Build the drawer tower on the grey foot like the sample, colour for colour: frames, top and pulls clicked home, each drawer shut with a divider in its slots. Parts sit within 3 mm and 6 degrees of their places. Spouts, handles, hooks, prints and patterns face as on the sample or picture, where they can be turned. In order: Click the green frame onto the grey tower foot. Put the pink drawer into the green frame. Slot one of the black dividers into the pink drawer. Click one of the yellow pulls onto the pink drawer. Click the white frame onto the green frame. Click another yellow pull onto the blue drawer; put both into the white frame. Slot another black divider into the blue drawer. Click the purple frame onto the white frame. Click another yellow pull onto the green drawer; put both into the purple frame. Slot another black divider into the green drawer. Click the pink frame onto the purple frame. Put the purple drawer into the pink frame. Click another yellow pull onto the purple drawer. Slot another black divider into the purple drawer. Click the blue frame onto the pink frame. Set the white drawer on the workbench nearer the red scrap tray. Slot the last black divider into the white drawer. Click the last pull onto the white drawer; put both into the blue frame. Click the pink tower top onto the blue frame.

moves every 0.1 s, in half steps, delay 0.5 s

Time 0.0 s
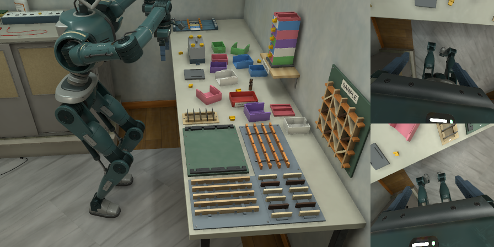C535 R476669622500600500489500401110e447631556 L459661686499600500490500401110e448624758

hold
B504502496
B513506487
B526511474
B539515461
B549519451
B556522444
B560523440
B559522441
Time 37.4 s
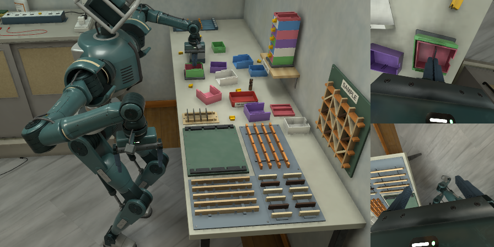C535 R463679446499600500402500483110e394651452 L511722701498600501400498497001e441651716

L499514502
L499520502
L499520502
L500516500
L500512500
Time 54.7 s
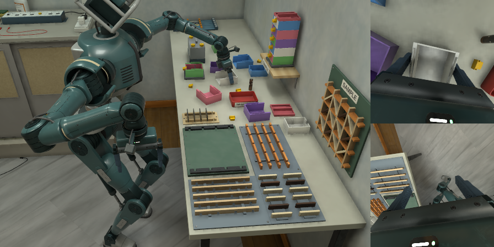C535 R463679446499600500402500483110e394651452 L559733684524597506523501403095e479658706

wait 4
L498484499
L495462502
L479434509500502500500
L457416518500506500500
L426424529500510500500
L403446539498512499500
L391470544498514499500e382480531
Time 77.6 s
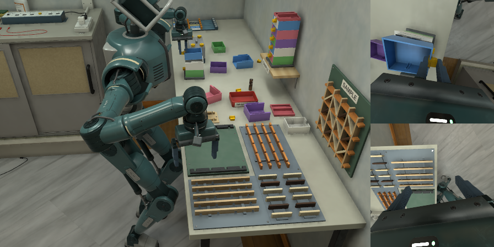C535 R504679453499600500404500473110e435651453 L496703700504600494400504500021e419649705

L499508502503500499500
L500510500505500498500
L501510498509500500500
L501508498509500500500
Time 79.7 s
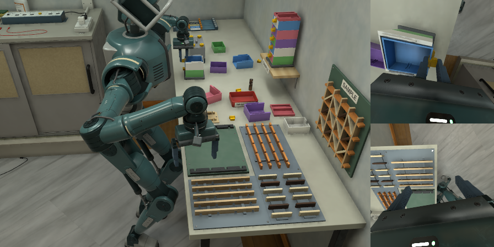C535 R504679453499600500404500473110e435651453 L496715701500600500400500501021e423649708

hold
L500500500500500500512
hold
hold
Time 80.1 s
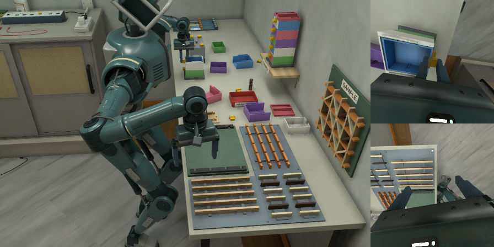C535 R504679453499600500404500473110e435651453 L497716701500600500400500501021e424649708

hold
hold
hold
L500482500
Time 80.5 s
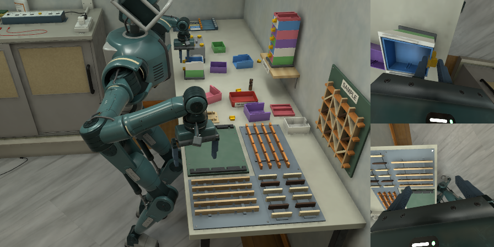C535 R504679453499600500404500473110e435651453 L497716701500600500400500501033e424649708

L500460500
L500430500e497500496
L505408494e504498502
L528410465e538498522
L552426432499498502486
L569452408
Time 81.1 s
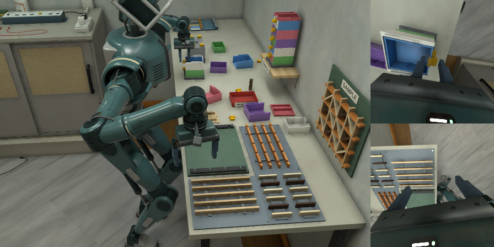C535 R504679453499600500404500473110e435651453 L497713701500600500400500501033e424649708

L574474394500498500500
L570494385500498500500
L564506382498496499500
L556514380
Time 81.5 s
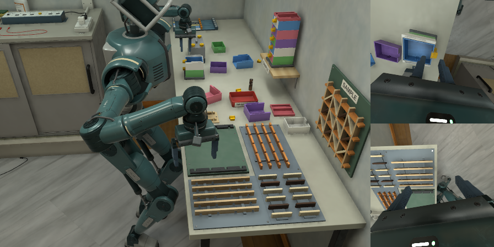C535 R504679453500600500404500473110e435651453 L503694694500600501400500500033e431648712

L548520378498498499500
L539526378498498499500
L532528379
L522530381498496499500e641534434
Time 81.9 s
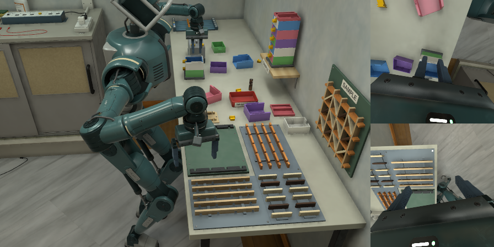C535 R504679453499600500404499473110e435651453 L517692671500600501400500498019e462648720

Re500502500 L514534379e632528420
L505536378
L500536380500498500500
L493538381
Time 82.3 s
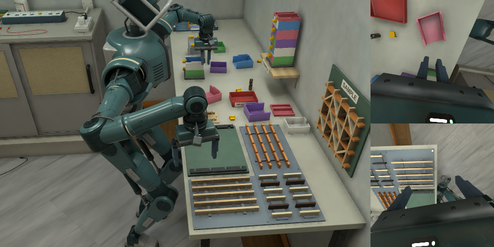C535 R504679453499600500404499473110e435651453 L525696649500600501400500497019e488652716

L487544383498498499500
L483550391498498499500
L482552405
L485548433
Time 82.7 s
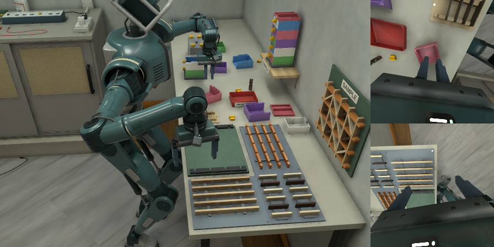C535 R504679453499600500404500473110e435651453 L528704621500600501400501495019e522661694

L492538464
L498526487
L499514497
hold
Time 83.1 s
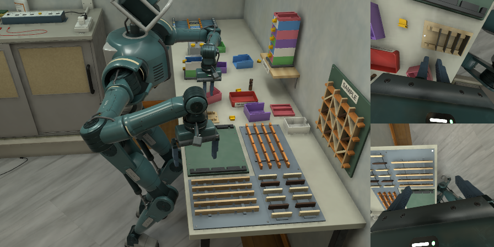C535 R504679453499600500404500473110e435651453 L525714599501600501400501493019e535669671

hold
hold
L502508501
L502516501499498502500
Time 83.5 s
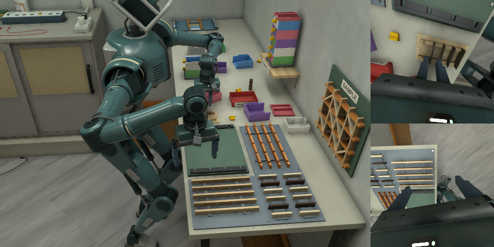C535 R504679453499600500404500473110e435651453 L523720594501600501400501493019e536672666

L502526501501498503500
L501532498
L501534498
L501534498
L502528501
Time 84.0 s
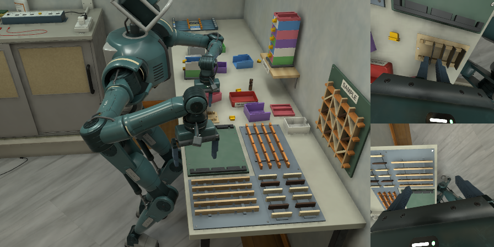C535 R504679453499600500404500473110e435651453 L523720594501600500400501494019e536673667

L500522500
L500514500
L500506500
hold
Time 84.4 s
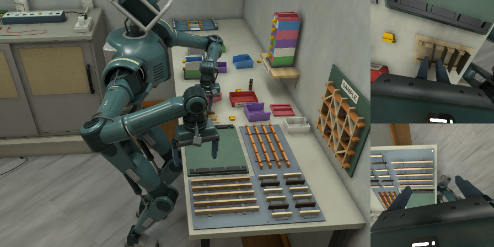C535 R504679453499600500404500473110e435651453 L524728594500600501400500493019e534677667

L500500500499500502481
hold
L500500500500500500500
hold
